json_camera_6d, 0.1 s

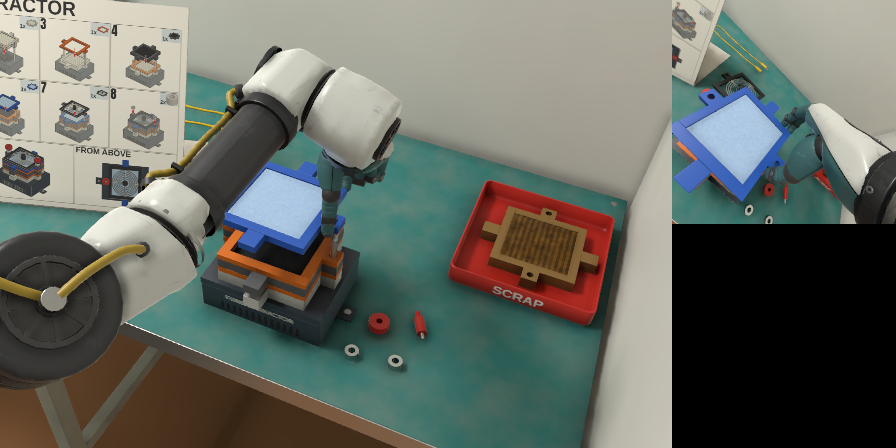R -1 -27 856, -10 72 69, 15 -67 72, 68, tips 17 4 125, 24 89 125, 7 85 125, -10 43 56, -22 41 51. Base. Camera 733, 6 -73 -69
{"arm": {"position": [-0.001, -0.027, 0.856], "rotation": [-0.984, -0.176, 0.041, 0.150, -0.673, 0.724], "gripper": 0.068, "thumb": [0.017, 0.004, 0.125], "index": [0.024, 0.089, 0.125], "middle": [0.007, 0.085, 0.125], "ring": [-0.010, 0.043, 0.056], "little": [-0.022, 0.041, 0.051]}, "base": [0.000, 0.000, 0.000]}

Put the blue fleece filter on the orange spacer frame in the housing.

{"arm": {"position": [-0.001, -0.026, 0.860], "rotation": [-0.987, -0.159, 0.019, 0.123, -0.677, 0.725], "gripper": 0.053, "thumb": [0.018, 0.036, 0.121], "index": [0.023, 0.071, 0.124], "middle": [0.006, 0.071, 0.123], "ring": [-0.011, 0.043, 0.056], "little": [-0.021, 0.041, 0.052]}, "base": [0.000, 0.000, -0.001]}
